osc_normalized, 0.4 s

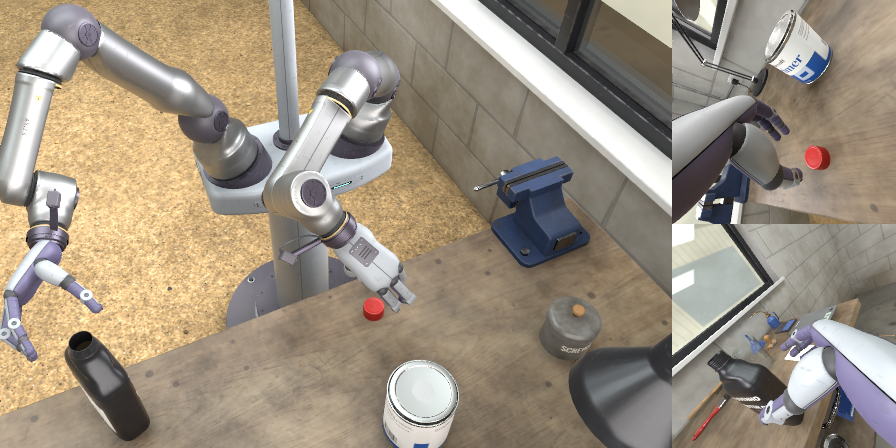R 524 -541 1045, 87 39 -31, 41 -91 0, 96, tips 16 -5 137, 28 107 138, 6 108 138, -17 108 134. L 592 -22 973, -14 34 -93, -90 -44 -3, 57, tips 17 -15 137, 26 -89 138, 5 -89 138, -11 -30 88. Camera 1166 -329 1881, -62 24 -75, 35 94 0

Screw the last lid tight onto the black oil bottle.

[0.000, 0.000, 0.000, 0.000, 0.000, 0.000, -0.82, 0.000, 0.000, 0.000, 0.000, 0.000, 0.000, 0.000, 0.000, 0.000, 0.000, 0.000, 0.000, -0.031, -0.050, -0.016, -0.013, 0.007, 0.046, -0.09, 0.000, 0.000, 0.000, 0.000, 0.000, 0.000, 0.000, 0.000, 0.000, 0.000, 0.000, 0.000]
